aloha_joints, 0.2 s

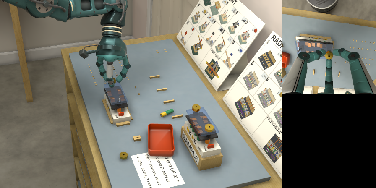R joints 5 47 31 -29 -106 -47, 546 -90 941, 0 0 -100, 76 65 0, 24, tips 0 -20 153, 18 10 152, -18 10 153. Torso joints 835. Base. Camera -174 -954 1737, 56 57 -61, 72 -69 2
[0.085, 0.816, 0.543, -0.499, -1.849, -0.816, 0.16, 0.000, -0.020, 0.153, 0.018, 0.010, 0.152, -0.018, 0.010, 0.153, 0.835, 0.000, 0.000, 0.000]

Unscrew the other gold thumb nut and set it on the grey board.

[0.080, 0.795, 0.588, -0.517, -1.853, -0.859, 0.12, 0.000, -0.017, 0.152, 0.015, 0.009, 0.151, -0.014, 0.008, 0.151, 0.835, 0.000, 0.000, 0.000]
